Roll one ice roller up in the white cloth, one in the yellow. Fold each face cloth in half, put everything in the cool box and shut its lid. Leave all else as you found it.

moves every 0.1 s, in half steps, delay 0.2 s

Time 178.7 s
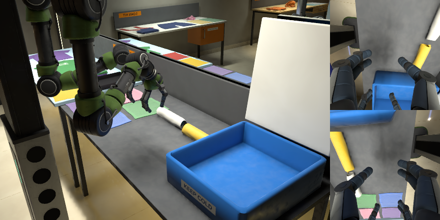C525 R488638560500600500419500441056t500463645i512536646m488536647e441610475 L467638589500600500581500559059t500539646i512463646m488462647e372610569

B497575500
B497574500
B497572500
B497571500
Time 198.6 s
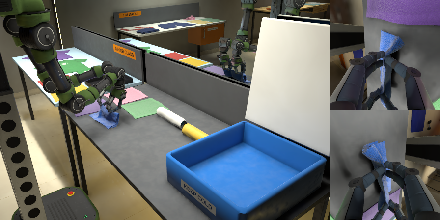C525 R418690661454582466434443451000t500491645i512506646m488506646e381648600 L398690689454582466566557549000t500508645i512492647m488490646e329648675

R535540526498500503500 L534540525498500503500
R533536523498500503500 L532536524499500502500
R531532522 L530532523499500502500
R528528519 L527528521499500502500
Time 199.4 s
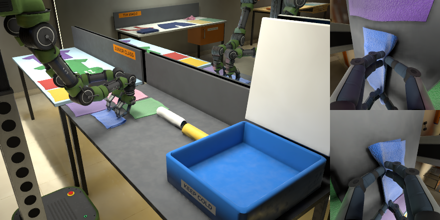C525 R428702669450579463437438453000t500491644i512506646m488506646e391642612 L409702697450578463563562546000t500508645i512492647m488490646e343641681

hold
hold
Rt500523487 Lt500476487i500520490
R500498500t500515492i500490495m500489494 Lt500484491i500513493m500513493
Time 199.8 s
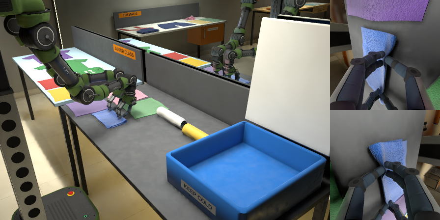C525 R429703669450579463437438453000t500491645i512506646m488506646e392642613 L409703697450579463563562547000t500508645i512492647m488490646e344641682

Rt500499498i500504499m500503498 L500498500t500501498i500498498m500499498
R500496500t500488501i500514501m500513500 L500496500t500512501i500488500m500490500
R498496499503500499500t500486501i500515501m500515501 L500494500t500515501i500487500m500488501
R500494500t500486501i500513501m500514501 Lt500515502i500488501m500488501
R502492501t500494501i500506501m500506501 L502492501501500498500t500506500i500494500m500494500
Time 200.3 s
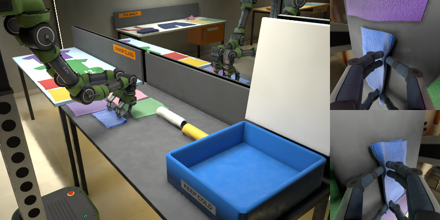C525 R429703669451579463436438453010t500486644i512513646m488513645e392641613 L410703697450579463563562547010t500514644i512486646m488486646e344641682

R503490502501500498500t500499500i500501500 L503490502t500501500i500498500m500498500
R509486505 L509486505502500497500m500501500
R511482509502500497500m500499500 L511482509502500497500i500501500
R516478512502500497500t500501500 L516478512503500495500
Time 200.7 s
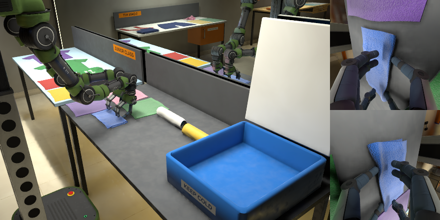C525 R429702669451579464436439453028t500477645i512522647m488522647e392642613 L410702698451579464564561547028t500523645i512478647m488478646e344641682

R516478512503500495500 L518478513
R513482510 L513482510
L507490504501500498500
hold
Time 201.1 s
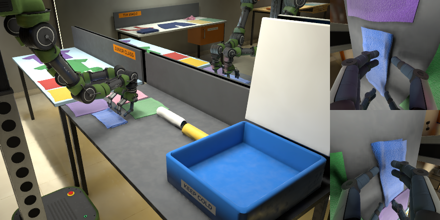C525 R432699671453581465435441452027t500478645i512521647m488521647e394641614 L413699700452581465565559548026t500523645i512479647m488479646e345640683

hold
L498498499
hold
R502492501502500497500t500493500i500506500m500506500 L502490501504500498500t500506500i500493500m500493500
R507480504506500494500 L506478506506500494500
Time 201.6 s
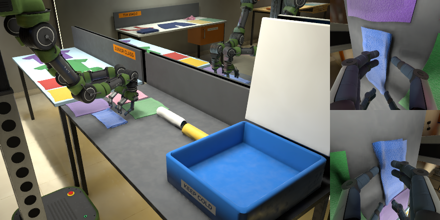C525 R433698672453581465435442452027t500478645i512521647m488521647e394640614 L413698700453581465565559548026t500523645i512479647m488479646e346639683

R512466507509500489500i500506500 L511464509510500487500
R517454510511500486500t500498500 L516454512512500484500
R521454515513500482500 L521454515514500481500t500501500
R527458521514500481500 L528460519514500481500
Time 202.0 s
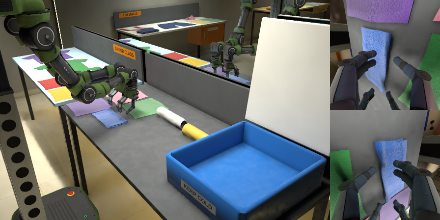C525 R434695673456584468433446450039t500471645i512527647m488527647e394641614 L415695701456584468568554550038t500528645i512473647m488473646e346640682

R534466525515500479500 L534468525515500479500
R539474528516500477500 L541474529515500479500
R544478532516500477500 L546478533516500477500
R547482534516500477500 L551480536516500477500
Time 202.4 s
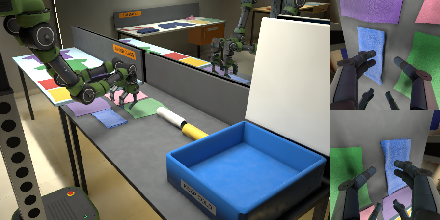C525 R439689676465590475427457446039t500471645i512528647m488527647e393641613 L420689705466591475573542554039t500529645i512472647m488472646e344640682

R553482537516500477500 L554482538519500476500
R556484539516500477500 L559484541519500476500
R559486541516500477500 L561486542516500477500
R562490540516500477500 L564488544515500479500
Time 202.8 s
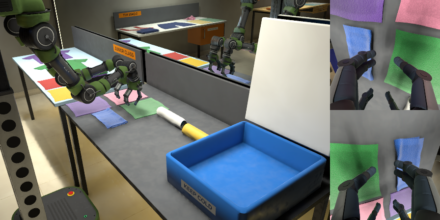C525 R447686682477596483423471443039t500471645i512528647m488527647e394641614 L428686711477596484577528557039t500529645i512472647m488472646e346640682

R563490543515500479500 L566490545515500479500
R564492544514500481500 L566492545514500481500
R563494543513500482500 L564492544513500482500
R562494540512500484500 L563494543512500484500
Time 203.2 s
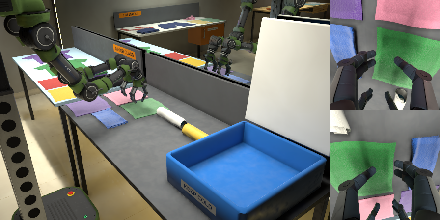C525 R458685689488599491420485441039t500471645i512528647m488527647e396639616 L439684718488599492580514559039t500529645i512472647m488472646e350637684

R555496536511500486500 L558496540511500486500
R552496534510500487500 L553496537510500487500
R538498526508500491500 L541496529506500490500
R523496516
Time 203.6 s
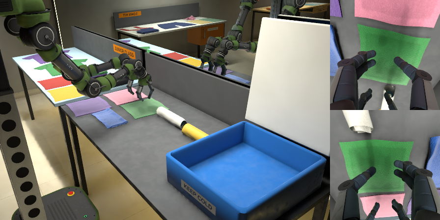C525 R468684696496600497420495441039t500471645i512528647m488527647e400635620 L450684725496600498580504559039t500529645i512472647m488472646e355633686

hold
R502496501
hold
hold
